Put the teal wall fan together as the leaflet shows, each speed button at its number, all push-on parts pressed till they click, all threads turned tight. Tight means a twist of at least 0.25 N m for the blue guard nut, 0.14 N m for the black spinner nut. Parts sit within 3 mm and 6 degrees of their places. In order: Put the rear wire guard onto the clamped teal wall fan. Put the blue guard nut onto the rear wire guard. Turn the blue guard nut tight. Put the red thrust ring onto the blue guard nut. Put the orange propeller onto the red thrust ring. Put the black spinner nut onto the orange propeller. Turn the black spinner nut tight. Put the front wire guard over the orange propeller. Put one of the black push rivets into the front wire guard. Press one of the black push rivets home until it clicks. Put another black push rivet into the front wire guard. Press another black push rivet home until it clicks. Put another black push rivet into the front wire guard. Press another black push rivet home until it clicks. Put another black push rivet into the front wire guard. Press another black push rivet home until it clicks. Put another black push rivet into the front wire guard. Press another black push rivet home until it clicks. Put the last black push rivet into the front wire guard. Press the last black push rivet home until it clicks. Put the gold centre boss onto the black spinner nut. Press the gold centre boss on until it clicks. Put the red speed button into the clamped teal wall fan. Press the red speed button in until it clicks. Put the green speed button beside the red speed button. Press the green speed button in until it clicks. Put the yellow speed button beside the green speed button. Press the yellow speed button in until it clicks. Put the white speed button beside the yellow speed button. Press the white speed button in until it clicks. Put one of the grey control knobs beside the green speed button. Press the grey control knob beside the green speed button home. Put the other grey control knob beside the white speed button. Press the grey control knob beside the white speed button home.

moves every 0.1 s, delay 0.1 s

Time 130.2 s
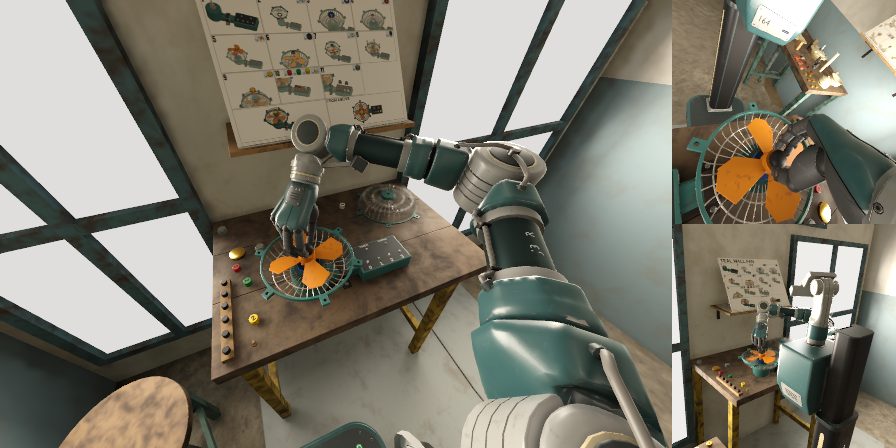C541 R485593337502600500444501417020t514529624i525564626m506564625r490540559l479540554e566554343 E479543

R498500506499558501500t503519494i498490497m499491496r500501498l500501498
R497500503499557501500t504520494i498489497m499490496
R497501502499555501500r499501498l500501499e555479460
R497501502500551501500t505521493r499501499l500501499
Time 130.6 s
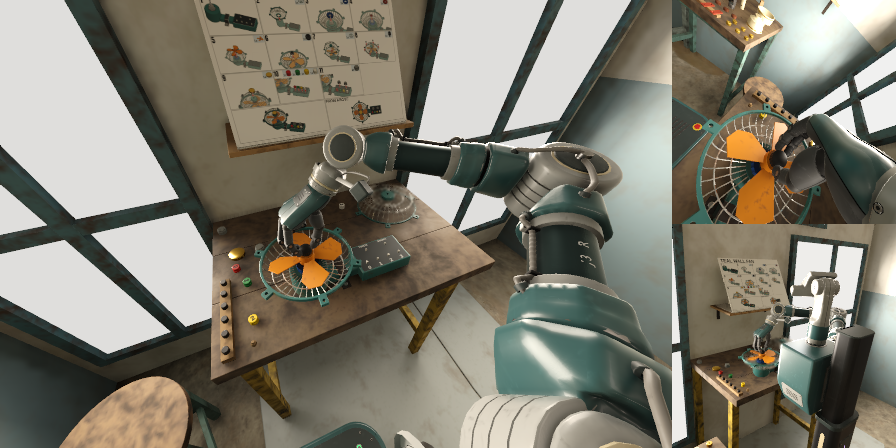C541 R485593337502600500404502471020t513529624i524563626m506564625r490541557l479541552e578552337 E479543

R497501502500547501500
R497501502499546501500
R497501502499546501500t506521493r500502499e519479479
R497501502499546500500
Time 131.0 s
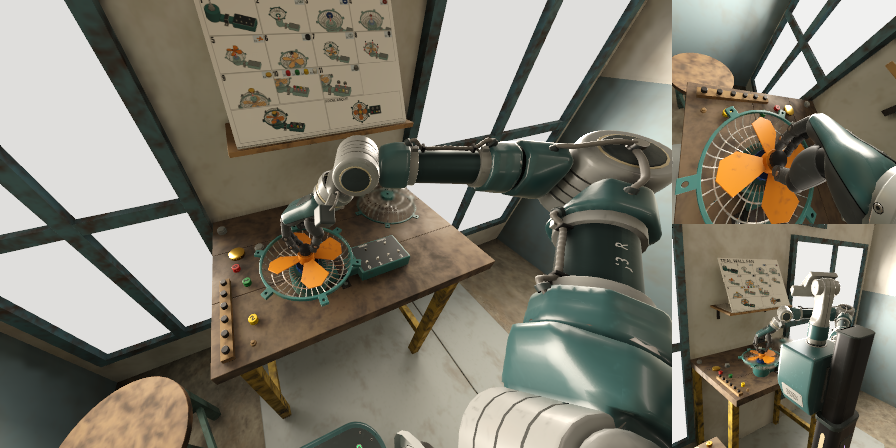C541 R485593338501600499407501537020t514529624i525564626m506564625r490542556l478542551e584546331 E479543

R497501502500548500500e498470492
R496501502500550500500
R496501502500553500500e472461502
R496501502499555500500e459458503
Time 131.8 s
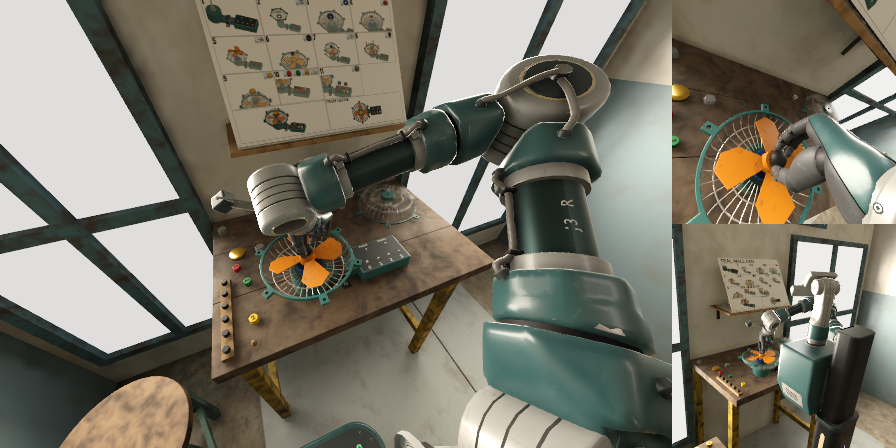C541 R485593338499600500525501597020t515528624i525563626m506563625r490543556l478542551e557528339 E479543

R496501502499545499500t502510498i499495499m500497499e467452478
R496501502500522499500t500501500i500501500m500501500e488464480
R496501502500493500500t501500500i500502500m500501500e513476484
R496502502499466500500t501500500i500503500m500502500e535483485
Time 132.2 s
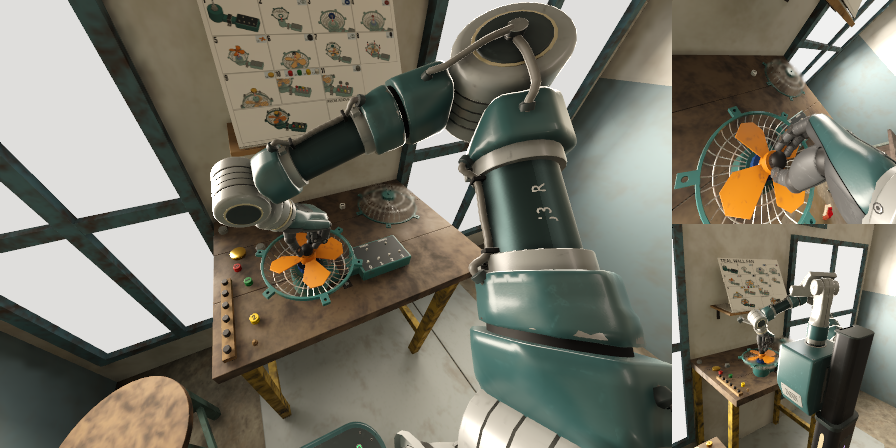C541 R486593338499600501568500574023t514526625i524563626m506563625r490543556l478542551e541519337 E479543

R495501501499449500500t501500499i500503500m500503500e553488484
R495500500499443500500t500499499i500504500m500504500e564496482
R495499500499442500500t499499499i500505500m500504500r500500503l500499503e571504479
R494499500499441500500i500503500r500498506e575511476
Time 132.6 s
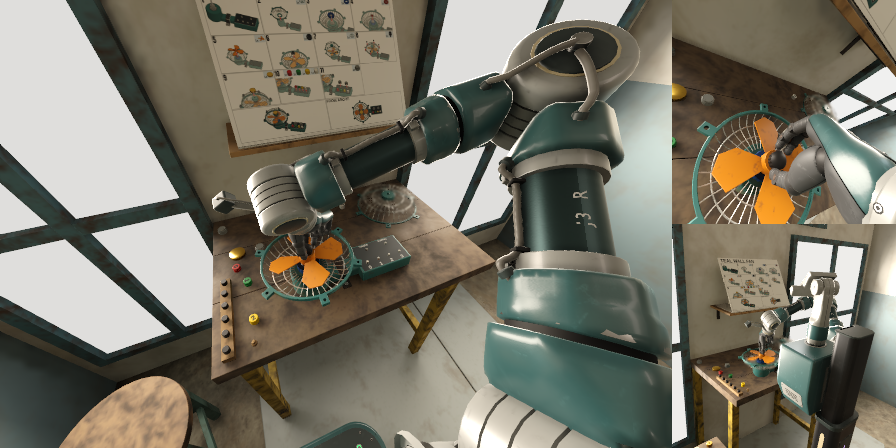C541 R486593338500600500507500600029t516523624i524568626m506567625r490543556l478542551e555522336 E479543

R494499499499443501500m501502501r500496505l501498506e572516472
R494499499499446501500t500501501i499500500r500498505e566518470
R494499500500449501500t500501500r500501503l500500503e556518470
R494498501500452501500t500501500r500501503l500500502e547517473
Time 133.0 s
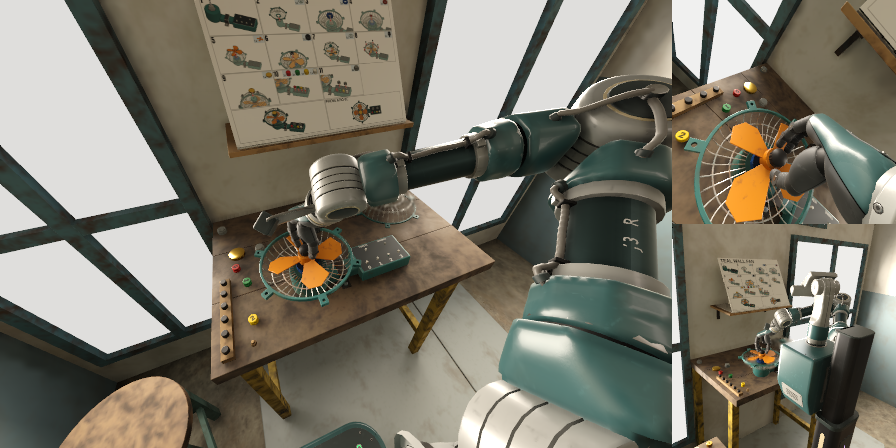C541 R486594338501600499436501577032t515523625i524570626m506570626r490540563l479539557e576532332 E479543

R495498501499455501500r500500502e539514476
R497498502499456500500e532513480
R497498503499457500500r500499501l500500501e526518486
R498498503499456500500e521526492
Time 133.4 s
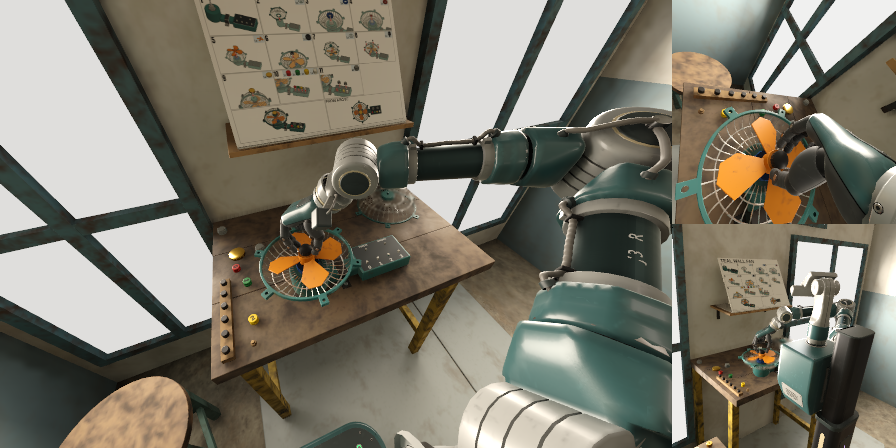C541 R485594338501600499403501524031t515524624i523570626m507570626r490541565l478539559e583539330 E479543

R499497504499452500500e513529498
R499496507500447501500
R498497509500445501500
R497498509500444501500t500502500i500497500m500497500
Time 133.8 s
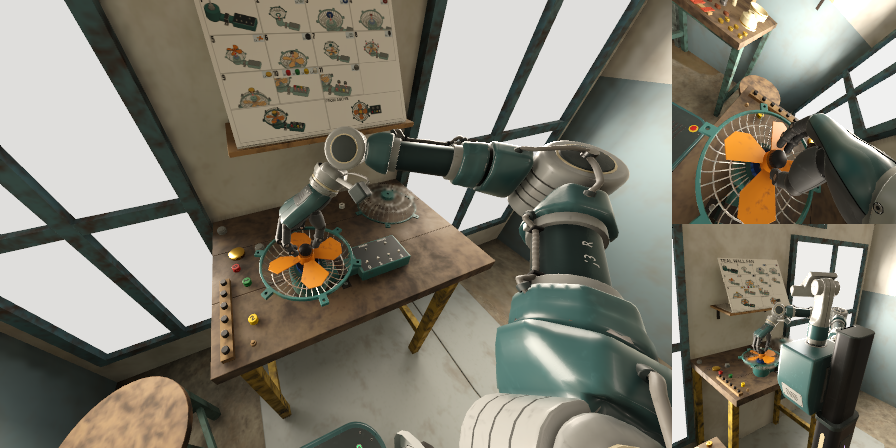C541 R485593338501600499409500458031t515524624i523570626m507570626r490540566l478539560e579551336 E479543

R497499509500444500500t500505500i500494500m500494500e483494508
R498499510500447500500i500494500m500494500e481490507
R498499511500465500500t500504500i500494500m500494500e496487500
R497500511500488500500t500502499i500497499m500498499
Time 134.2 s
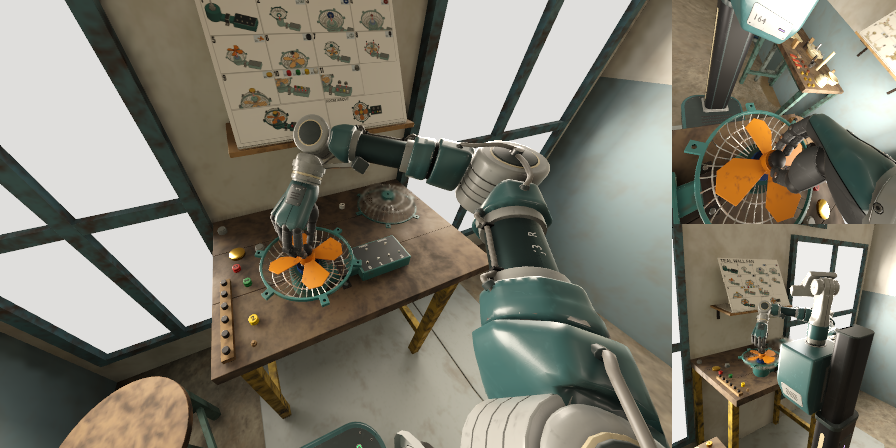C541 R485593337500600499465499406023t515527625i524565626m507564626r490540566l478539560e562554344 E479543

R498500511500519499500t500510497i499494498m500496498r500500498l501500499
R498500510500543499500t501517495i499491497m499492496r500500497l501500497
R498499508500556500500t502520494i499490497m499491496r500500497e570485467
R498499506500558500500m499490496r500500497l501500497e570481462
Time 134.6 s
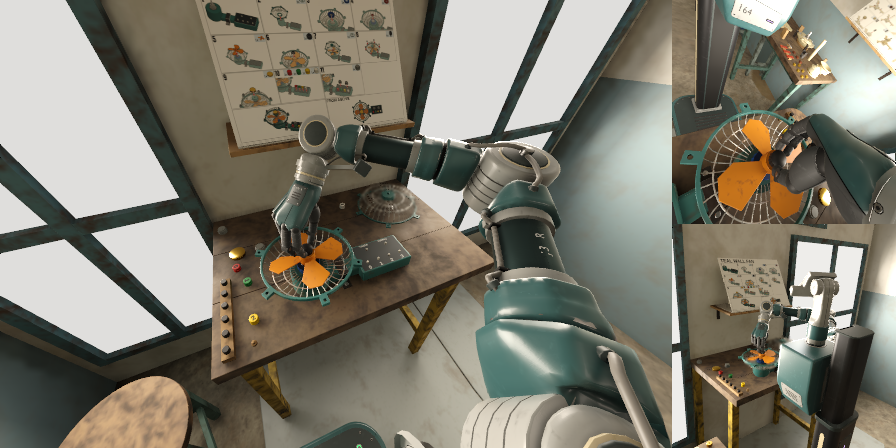C541 R485593338501600500439501421020t514529624i524564626m506564625r490540564l479539558e565554343 E479543

R497500504499558500500i498489497m500490496r500500497
R498502501499556501500r500500497l500500498e558481459
R498502501500553501500t505518495r500500497l500500498
R497502502500548501500
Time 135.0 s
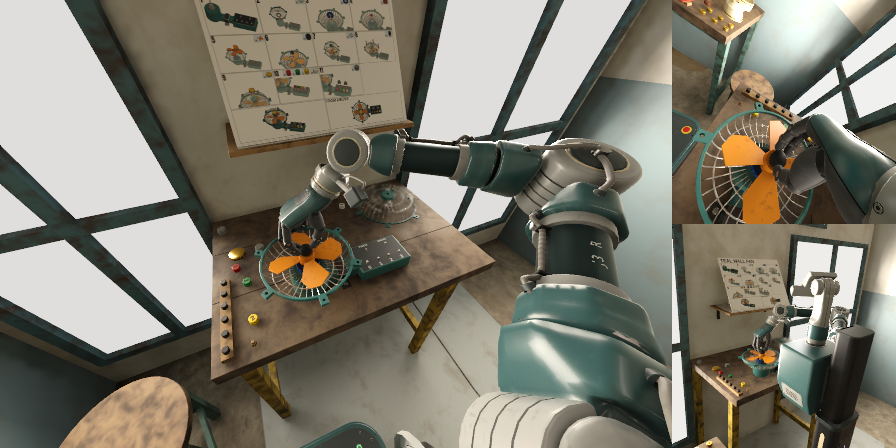C541 R485593338502600500400502495019t513530624i524564626m506563625r490540560l479540554e582548333 E479543

R497502502499546501500t506518495r500501498l500501498e531480472
R497502501499546501500
R497502501499546501500
R497502501499547501500r500501499l500501498e501473490
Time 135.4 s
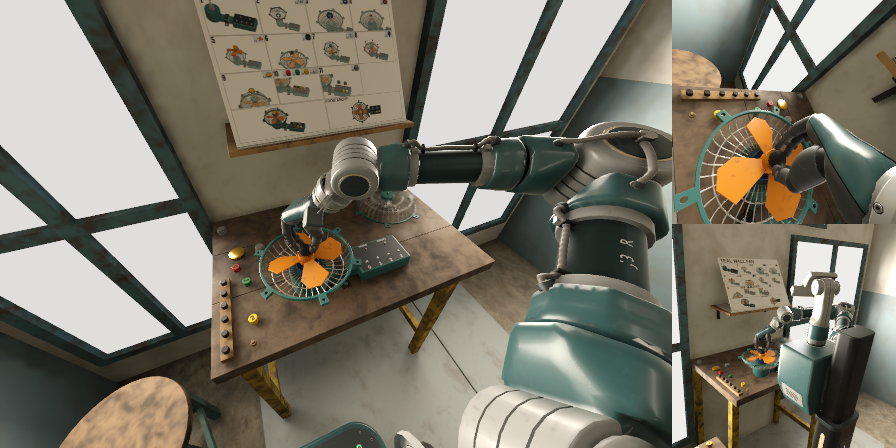C541 R485593338501600499417501555019t514529624i524564626m506563625r490541558l479540553e583542332 E479543

R497502501500549501500
R496502501500552500500e474461501
R496502501500555500500t505519494i497489496r499501499e461459503
R496502502500557500500e452458503
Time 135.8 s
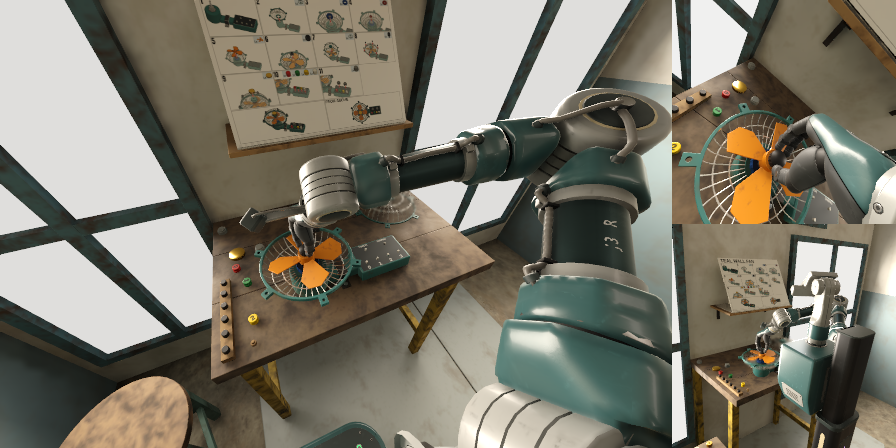C541 R485593338500600499463501593019t514529624i524564626m506562625r490541557l478541551e574535335 E479543

R496502502500558500500e449461501
R496502501500559500500e449464497
R495503501500559500500t504519494i499491497m500494498r500501499e451455486
R495503501500548500500t502510498i499495499m500497499r500501500e462450477
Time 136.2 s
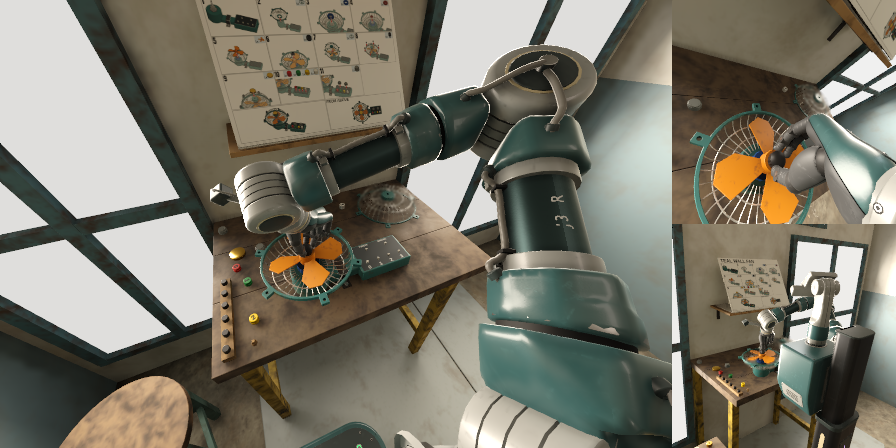C541 R486593338499600500541501591019t515528624i523563625m506561625r490542556l478541551e552526339 E479543

R495502501500527500500t501501500i500499500m500499500r500499500e482459478
R496503501499499500500t501499500i500501500m500501500r500499500e507473482
R496503502499471500500t501499500i500502500m500501500e531482485
R495502501499452500500t501499500i500503500m500502500e550487484
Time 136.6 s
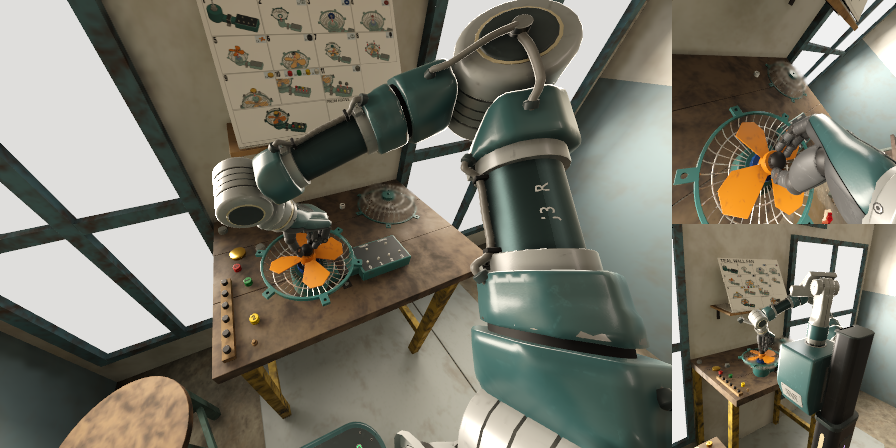C541 R486593338500600500562500579023t514525624i523563625m506562625r490542556l478541551e541518337 E479543

R495501500499444501500i500503500m500503500e562494482
R494500500499442501500t500499499i500503500m500504500e570502479
R494500499499441501500e575510476
R493499499500442501500e574516473
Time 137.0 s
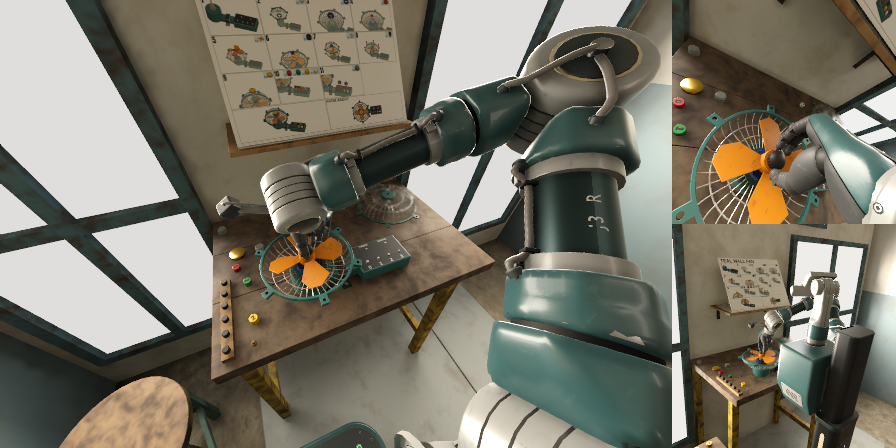C541 R486593339501600499490501600029t515523624i523567625m506566625r490542556l478541551e559523335 E479543

R493499498499445502500t500501500i500501500m500502500r500500502l500499501e568517470
R493499499499449502500i500501500m500503500l501497503
R494498499499452501500i500501500r500499506l501498505
R495498500499455501500i500501500r500499504
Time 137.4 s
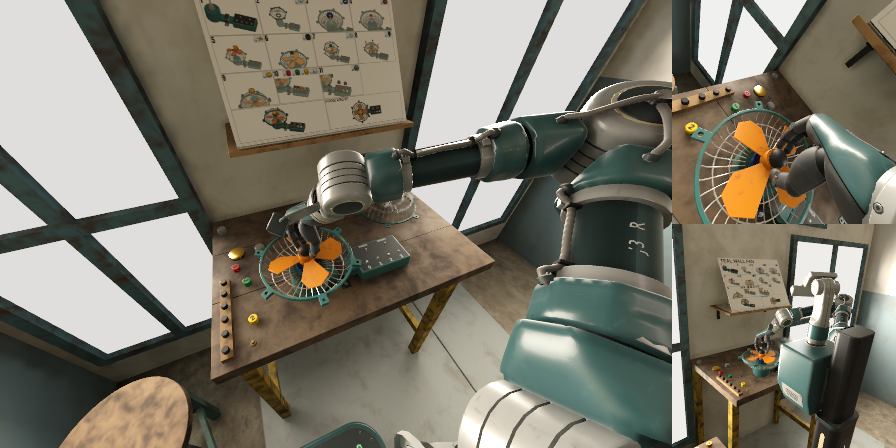C541 R485594338501600499426501567031t515523624i523569625m506569625r490541558l479539553e579533331 E479543

R496497501499456501500
R497498502499457501500r500500502l500501503e529521485
R498498502500457501500e523526490
R499498504500453500500r500500502l500500503e514534498
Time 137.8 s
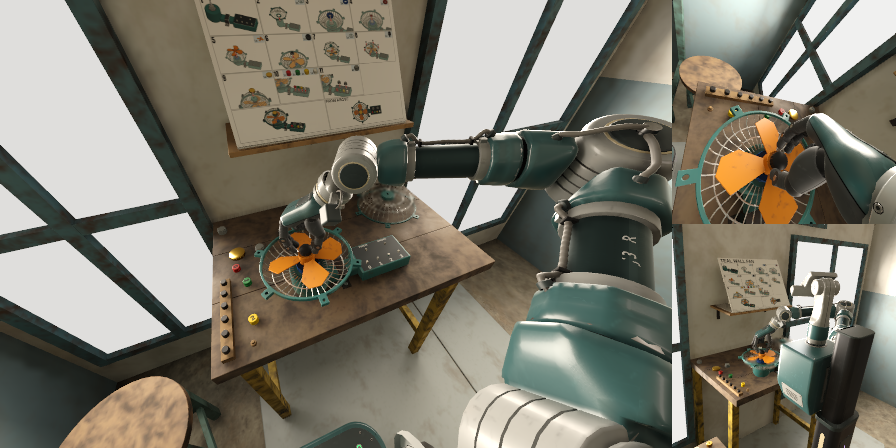C541 R485594337501600499401501513031t515523624i523569625m506570625r490541563l479539557e583541331 E479543

R499497507500448500500r500500502e503526503
R498498509500444500500r500500502e495513506
R497497509500444501500i500499500r500500502e486500508
R498498509500444500500t500504500i500495500m500496500e483494508
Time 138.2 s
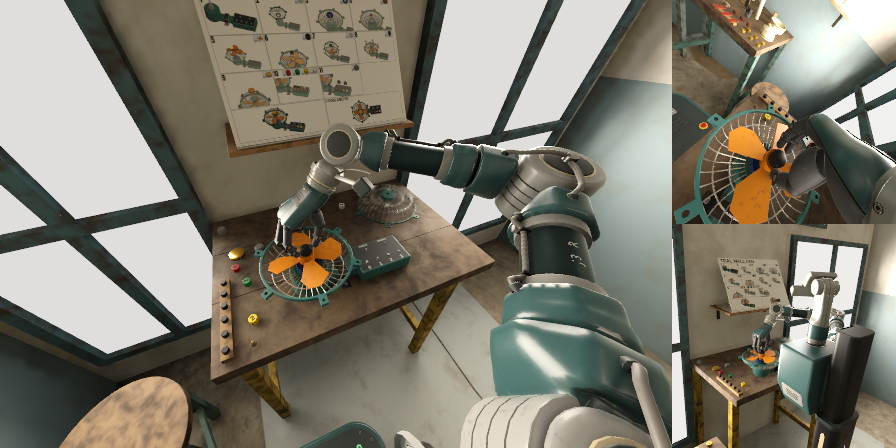C541 R485593338501600500417500444031t515523624i523569625m506570625r490540565l478539559e576554338 E479543

R498499510500445500500e480492508
R497499511500460500500i500495500m500496500e490491503
R497500511500482500500t500503501i500499500m500496501e508489496
Rt500498500m500496500
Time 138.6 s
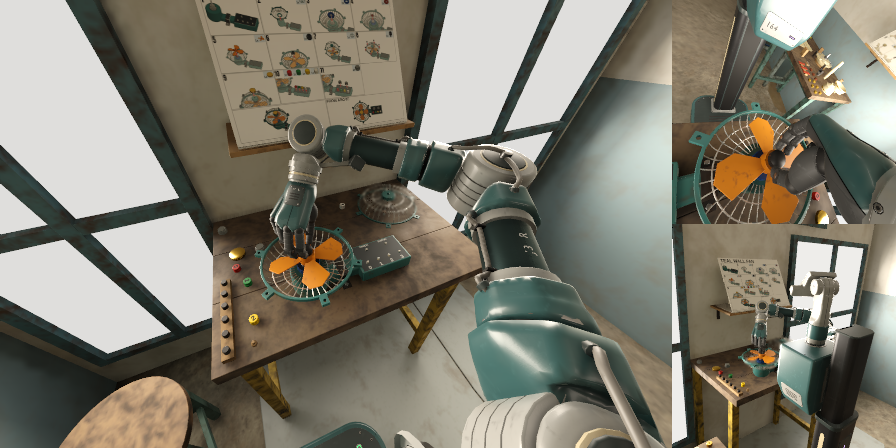C541 R485593337500600499470499405024t515527624i524566626m506565625r490540566l478539559e560556345 E479543

R498499511i500500499m500495500
Rt500506499i500495499m500497499r500500499
Rt501515497i499491498m500494497r500500497l501500498
Rt502521494i499489497m500491495
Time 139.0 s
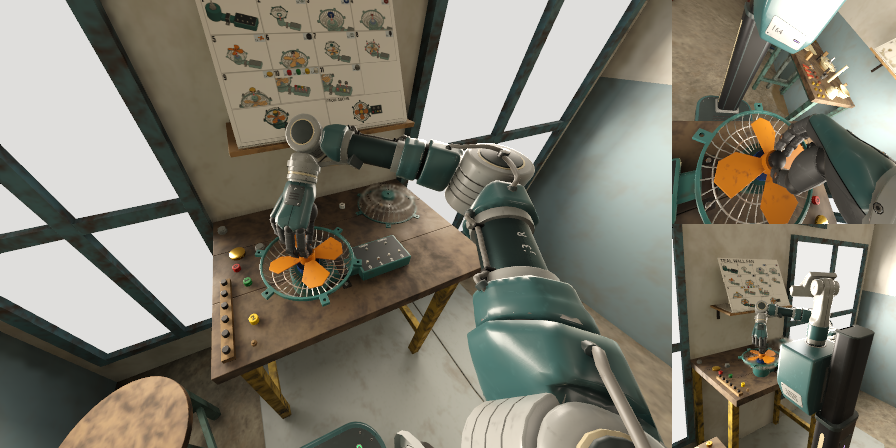C541 R485593337500600500472500404022t515527624i524565625m506563626r490540566l478539559e558556345 E479543

R497500511500518500500i498489497r500500497l501500497
R497500510500540500500t501517495r500500497
R498500509499555500500t501511497i499493498m500495498r500500497l500500498e569486469
R498501507499558500500t501505499i499495499m500497500r500500497l500500498e570483464
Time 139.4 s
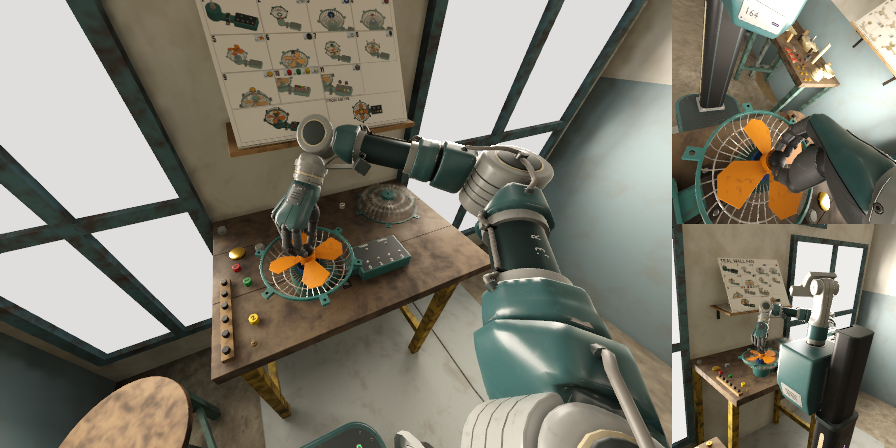C541 R485593337501600500443501418018t514530624i524563625m506562625r490540562l479539556e564556343 E479543

R497501506499548501500
R497500505499534501500t503505499r500501500l500501500
R497500505499524501500t505507499i499497499
R498501505499520500500
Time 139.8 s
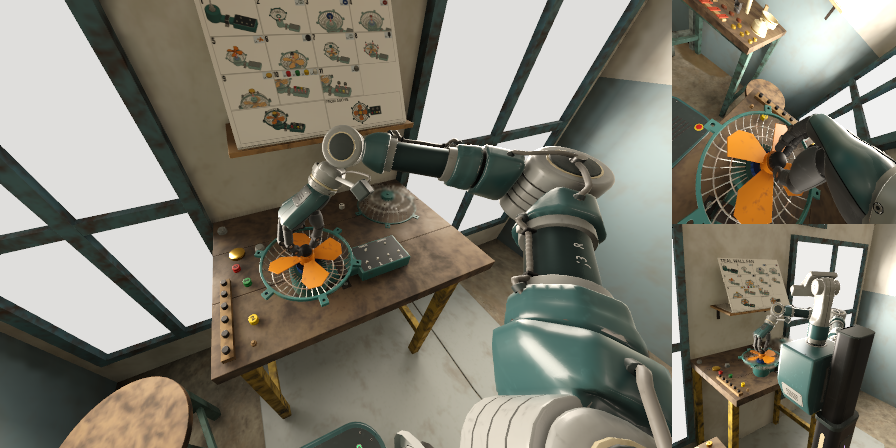C541 R485593337501600499407501462020t512528624i524562625m507563626r490541560l479540555e577554337 E479543

R498502503500520500500
R498503503500520500500e533485474
R498502503499519501500t507507498m499496498r500500501l500500501
R498502503499517501500
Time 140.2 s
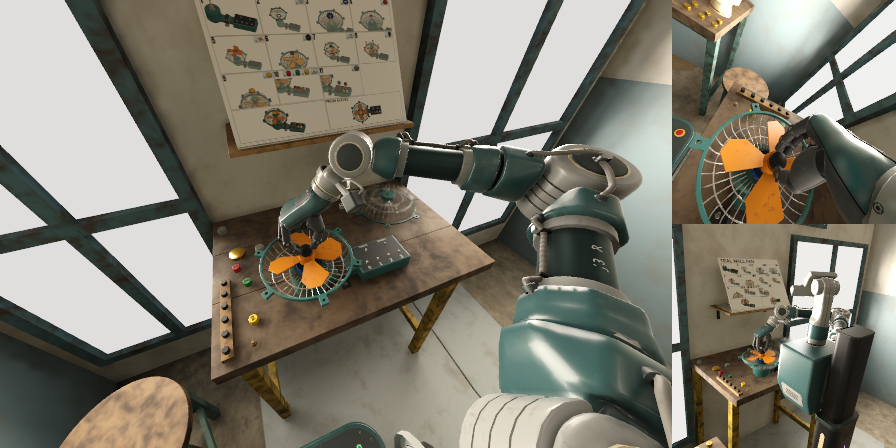C541 R485593337501600500400501491020t512528624i523562625m506564626r490541561l478540555e582551334 E479543

R498502503499516500500
R498502503499516500500e526488477
R498502503499516500500
R498502503499516500500
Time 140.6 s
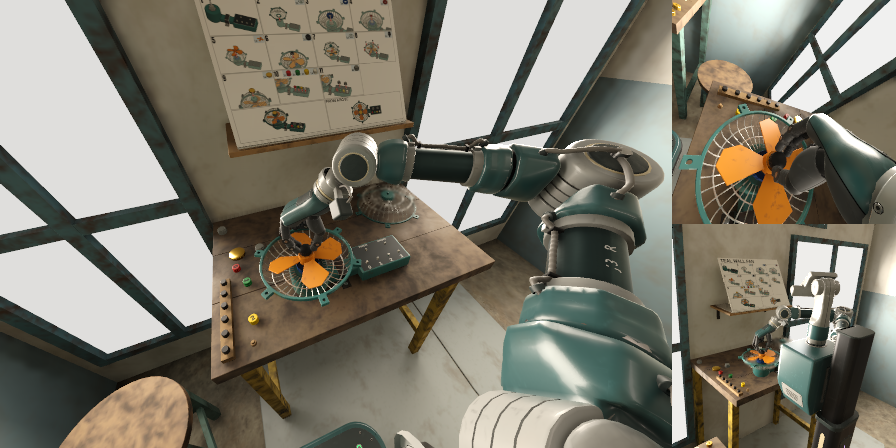C541 R485593338501600499400501509020t514528624i524563625m506563625r490541561l478540556e584549333 E479543

R498502502499516500500
R498502502499516500500
R498501504500496500500
hold
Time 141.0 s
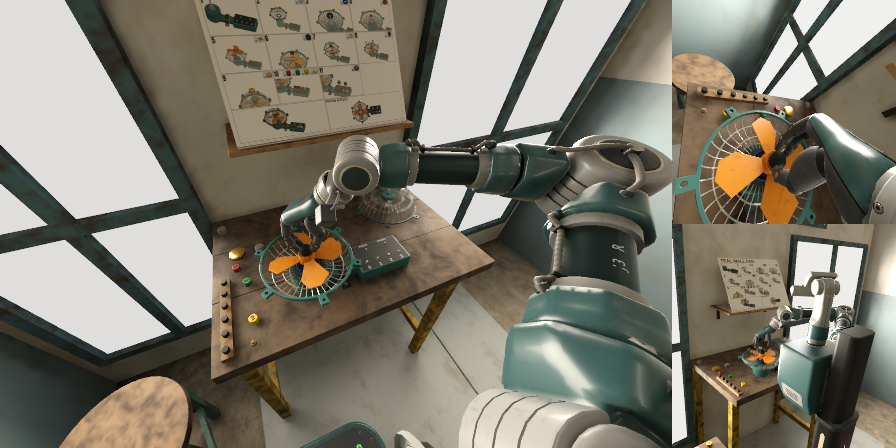C541 R485593338501600499404501529020t514528624i524563625m506563625r490541561l478540556e584547332 E479543

hold
Ri499495499m500499500
hold
R498502502499502500500t502507499
R497503501499508500500
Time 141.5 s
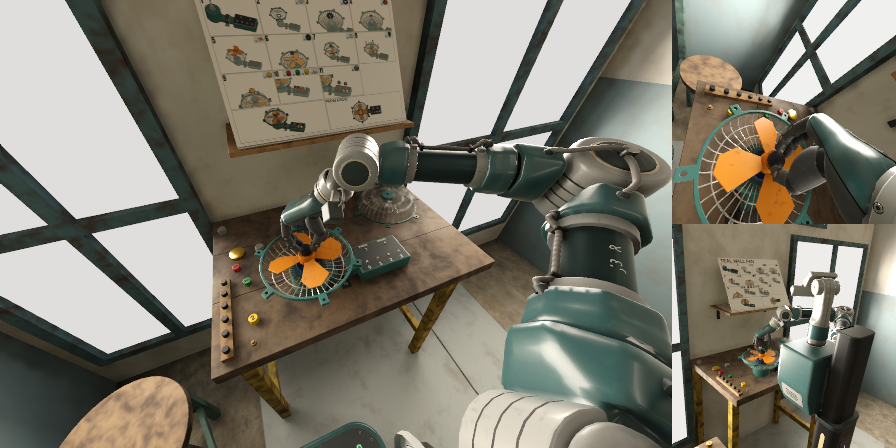C541 R485593338501600500402501520020t516528624i524564625m506562625r490541561l478540556e584548332 E479543

R497504500499513501500
R497504500499515501500t503508499
R497504501499516500500t505509499r500500501
R497503501499516500500
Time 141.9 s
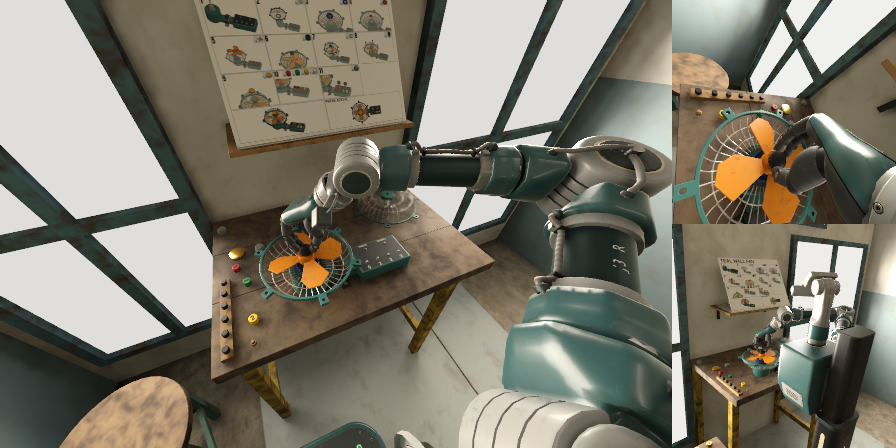C541 R485593338500600500408500538021t513527624i524563625m506562625r490541562l478540556e584547332 E479543

R497503501499514500500t507511498i499495499
Rt507512497i499494498m500497499r500500499
Rt507514497m500496499l501500499
hold
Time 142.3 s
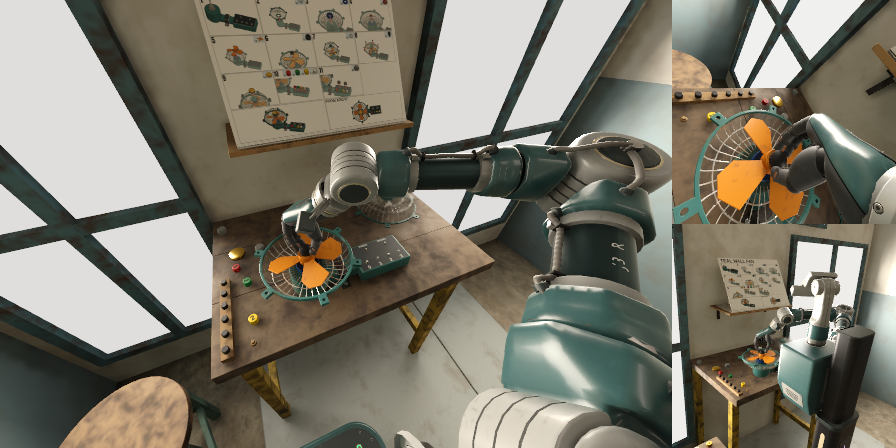C541 R485594338501600500413501549021t515527624i524563625m506563625r490541562l478540556e584547332 E479543

Rt505516496i498493498m500496499r499500499
R497500501499503501500t504517495i498492497m500495498r499501498l500500499
R496500501499510501500e517488484
R496500501499516500500t505519494i499491497m500494498l500500499e513486487
R496500501499519500500e511483488
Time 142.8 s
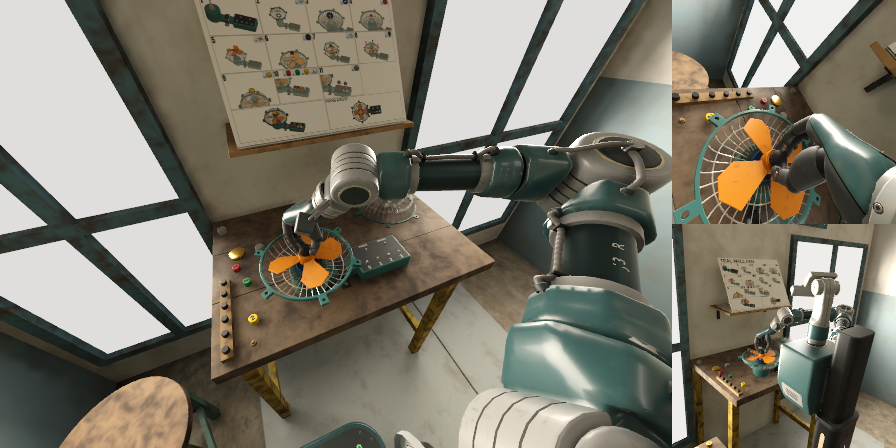C541 R485594338500600500416500554020t515528624i524563625m506563625r490542560l479540554e583546332 E479543

R497499502500517500500t506521494i498490498m500493498r500500499l500501499e510486489
Rt507522493i498490497m500492497
R496499502
Rt508524492i497489496m500491497r500501498l501500499
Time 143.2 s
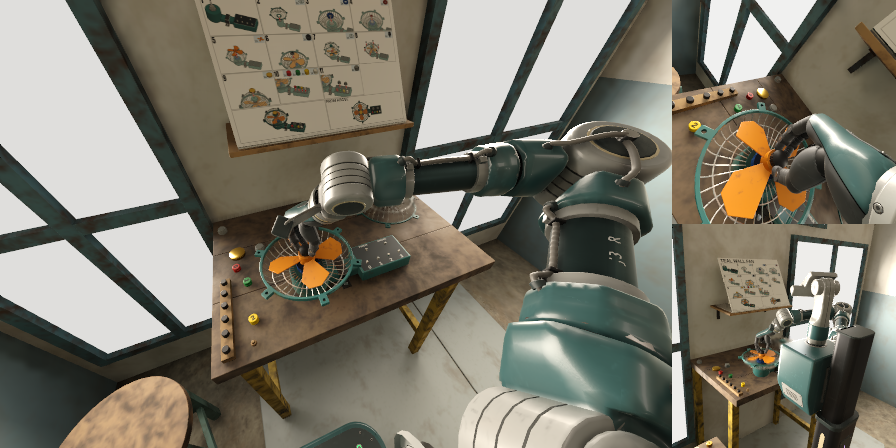C541 R485594338500600501429500570019t514528624i525562625m506562625r490542559l478541553e581544333 E479543

hold
R496499502499503500500t508526491i497488496l500500499
R496499502499510500500t508527490i497487496m500490496l500500499
R496499502499513500500
R496499502499509501500t509528489i497487495r500501499
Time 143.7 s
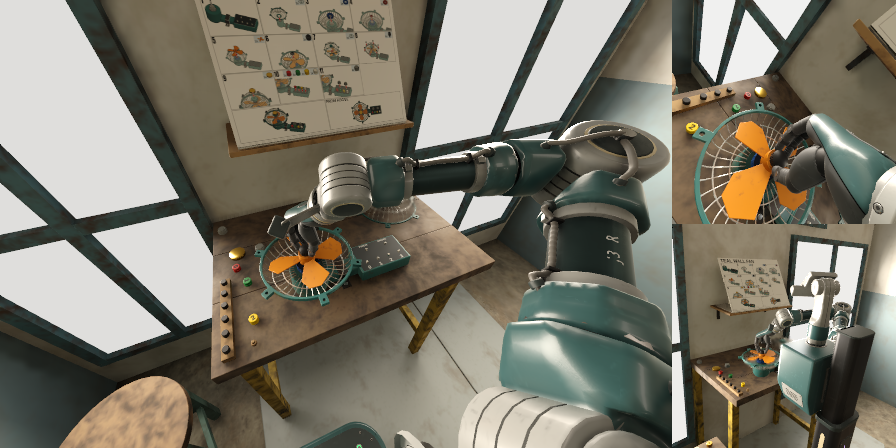C541 R485594338500600501432500574019t514528624i524562625m506562625r490542557l478541552e580543334 E479543

hold
hold
R497499501t508524492i498489496m499491496
R497500501t503510498i499495499m500496499
Rt500499500i499500500m501500500
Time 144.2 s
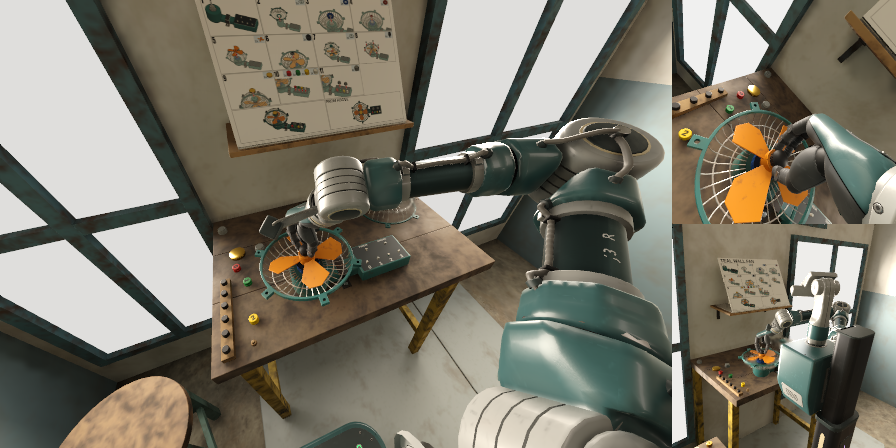C541 R485594338500600501438499578019t514529624i525562625m506562625r490543556l478541552e579543334 E479543

R497500501498501499500t500499500i499501500m500501500
Rt500499500i499502500m500502500
R497498500499500500500t500498500i500501500m500502500
R496490500t500496500i500503500m500505500r500500501
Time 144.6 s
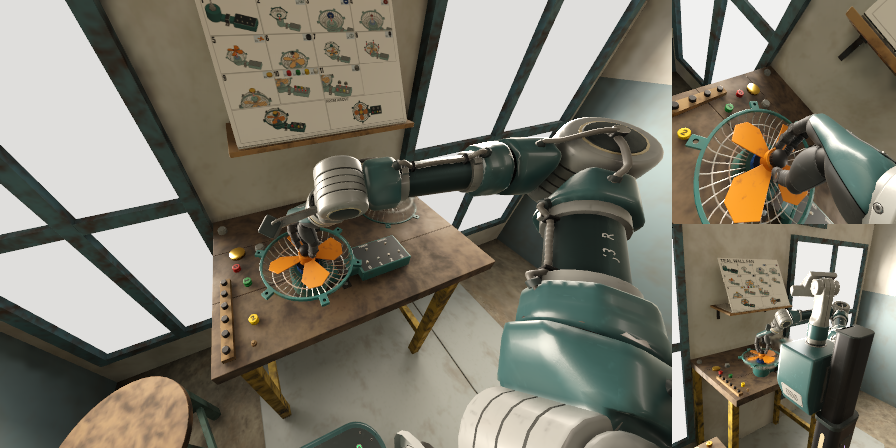C541 R486594338500600500439500579024t513526624i524566626m506564626r490543556l478541552e579543334 E479543

R496483500500499501500t501496500i500504500m500507500r500500503l500499504
R496485500t501499500i499504500m500504500r500498505l500499503
Rt501500500i499502500r500499503
Rr500497504l501498503
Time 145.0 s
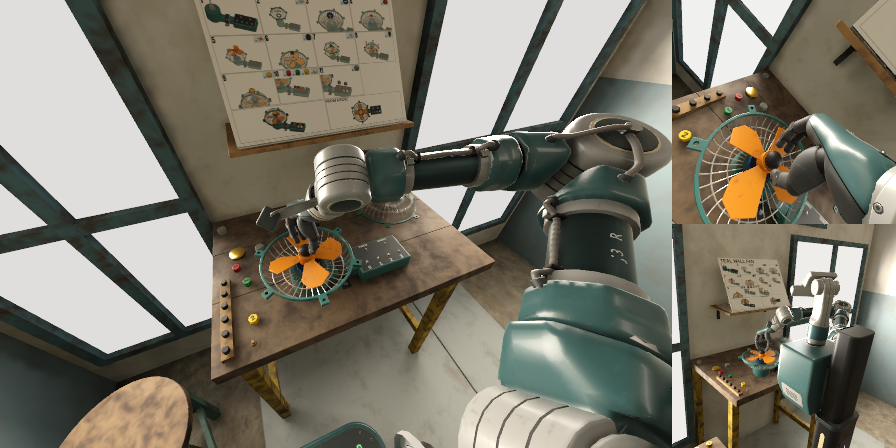C541 R486590338500600501438499579032t514523624i524570626m507570626r490542561l478540555e580542334 E479543

Rr500499504
Rr500498503l501499503
R495498501r500500502
Ri500502500m500499499
Rt500492502i499510502m499491494
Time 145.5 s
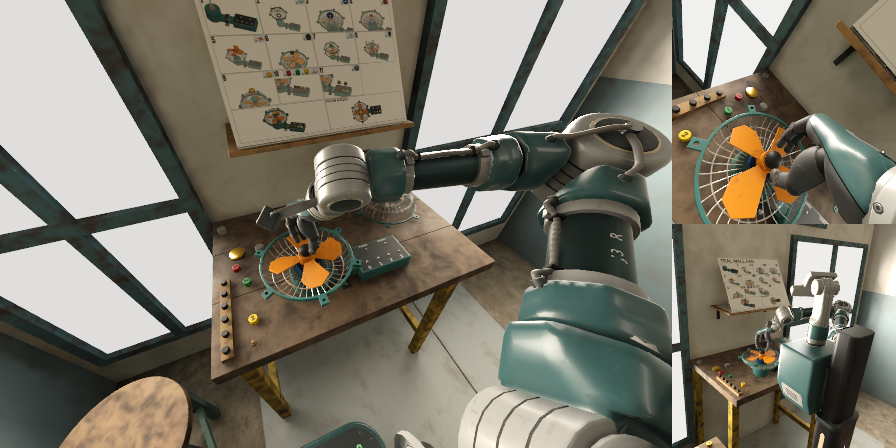C541 R486590338500600501438499579032t514523624i523570626m507570626r490540565l479538558e580542334 E479543

Rt500479502i496523502m498478478
Rt500470499i495529498m499477462r500500501l500500501
Rt501474497i494523496m503487463
Ri495513497m501496478l500501501
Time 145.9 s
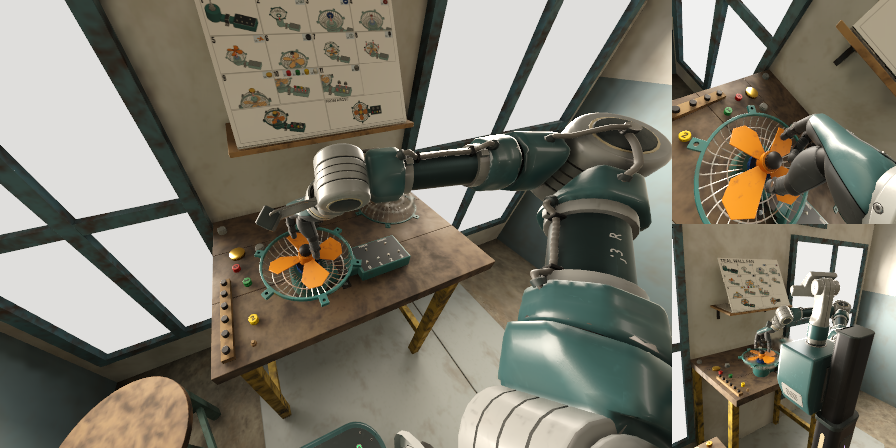C541 R486590338500600501438499579052t514503626i520593627m505547601r490540565l479538559e579542334 E479543

Rm500498491
Rm500499494
Rm500500495
R500498506499500501500t500509501i500495501
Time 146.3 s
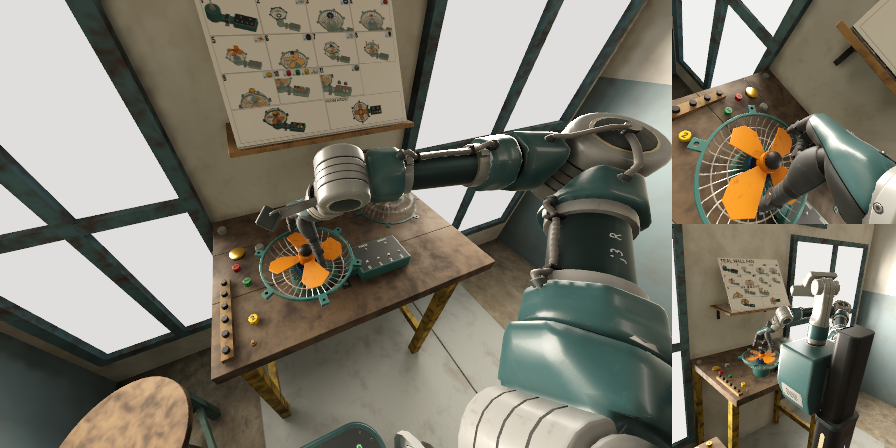C541 R486590338500600501438499579071t515488623i515605624m506543577r490540566l479539560e579542334 E479543

R507499514t500515501i500490501
R517500526498501502500t500514501i500488501e540502470
R525501536497501503500t500512500i500491499
R531501544497501503500t500506500i500491499
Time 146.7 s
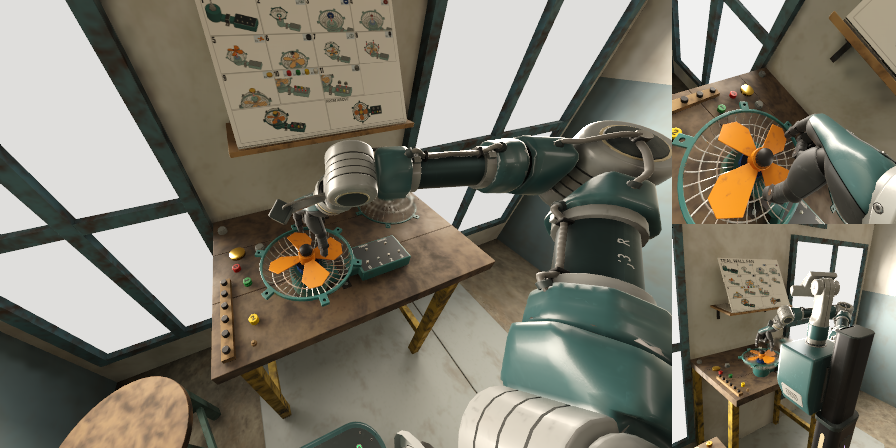C541 R491590345499600500439499579050t515503625i515592626m506543574r490540566l479539560e587545329 E479543

R535503549498501503500t500504500i500496500
R537505552498501503500t500504500i500497500
R538507553498502503500t500511499i500492500m500500498r500500498l500500498
R538508553498502503500t500502500i500497500m500500499r500500499l501500500
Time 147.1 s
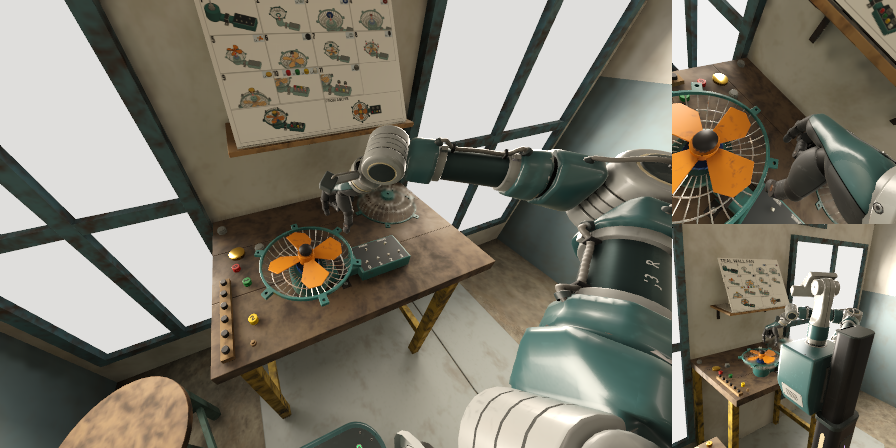C541 R506592364495600497440499580040t515510624i515585625m506543574r490540566l479539559e595551323 E479543

R538509553498502504500t500497500i500501500m500500501r500500501l500500501e533510463
R539510554498502504500i500504500m500500501r500500501
R540510555498502503500
R542511558498503503500
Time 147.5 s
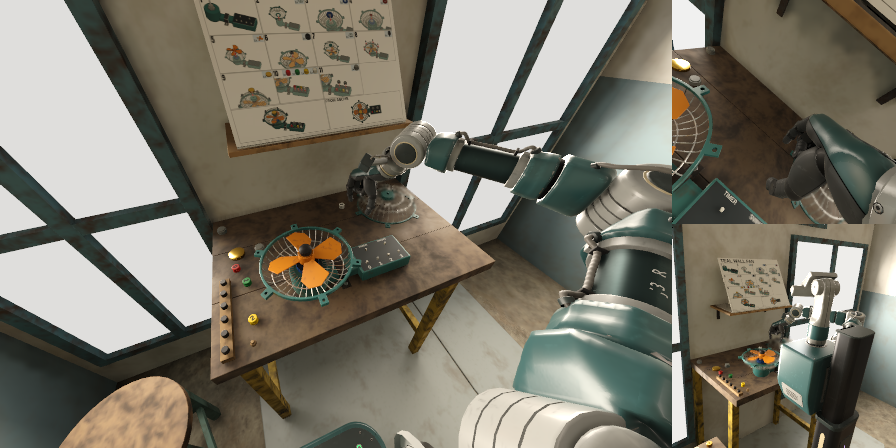C541 R520596382490599495442498582039t515510624i515584625m506543574r490540566l479539560e597552322 E479543

R544510560498504503500
R547510563498505502500
R550509566498506501500
R552509564498507501500e508498493
